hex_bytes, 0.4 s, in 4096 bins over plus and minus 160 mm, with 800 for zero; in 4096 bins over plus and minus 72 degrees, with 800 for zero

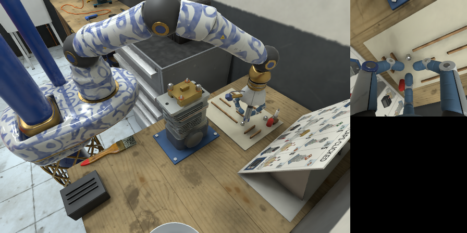R 255 562 512, 0 100 0, 36 0 93, 22, tips 0 -19 132, 17 9 132, -16 10 132. Base. Camera 622, -3 73 68, 100 4 0

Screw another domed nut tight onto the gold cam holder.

80F7FB9B27F680B7FCD91800800800800800800800800800800800800
